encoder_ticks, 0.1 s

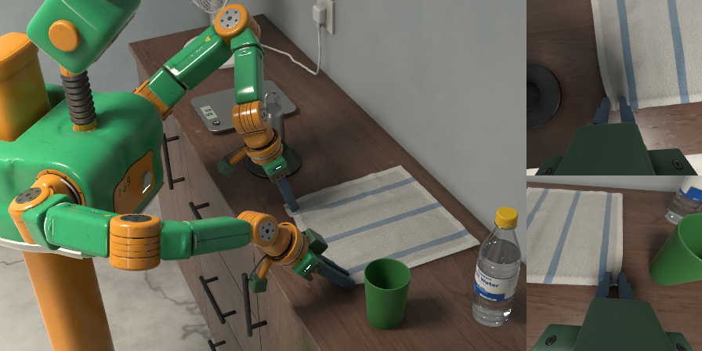R joints 104 17 -118 82 -94 29 -149, 508 33 817, 49 47 -73, 68 -73 -2, 13. L joints -44 139 43 128 -87 69 -61, 342 206 816, 23 22 -95, 69 -72 0, 17. Torso joints 649. Camera 791 -894 1743, -34 74 -59, 92 38 -5
3231,2242,709,2986,982,2379,354,13,1550,3627,2537,3508,1054,2838,1352,17,649

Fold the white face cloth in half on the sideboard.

3232,2232,702,2989,965,2379,376,7,1535,3640,2539,3488,1057,2831,1346,9,649
